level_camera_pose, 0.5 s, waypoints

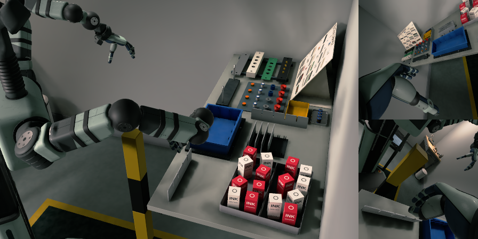R -39 881 1057, -6 100 3, -70 -6 71, 10, tips 13 28 105, 18 51 106, 3 51 105, -10 51 102. L -261 731 1459, 0 100 0, -91 0 -41, 81, tips 13 10 103, 18 -89 104, 3 -89 105, -11 -90 102. Base. Camera 1076, -2 58 81, 100 3 0
R490720514494600503430494571010t500500500i500500500m500500500r500500500 L435683615500600500409500459081t500500500i500500500m500500500r500500500 B500500500

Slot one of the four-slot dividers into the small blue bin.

R492747524504600496402504519009 L434683615500600500409500459081
